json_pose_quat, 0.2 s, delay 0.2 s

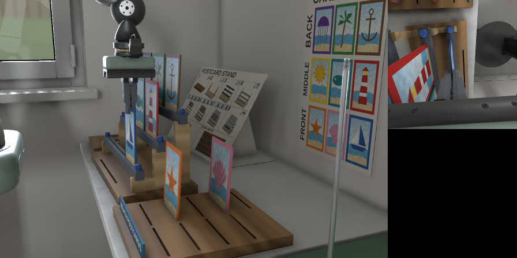R 395 -105 202, -2 0 -100, -100 -5 2, 2. Base. Camera 226 -974 348, 35 91 -22, 93 -35 0
{"arm": {"position": [0.395, -0.105, 0.202], "rotation": [0.008, 0.725, -0.689, -0.007], "gripper": 0.002}, "base": [0.000, 0.000, 0.000]}

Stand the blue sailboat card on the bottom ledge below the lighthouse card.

{"arm": {"rotation": [0.008, 0.725, -0.689, -0.006], "gripper": 0.028}}
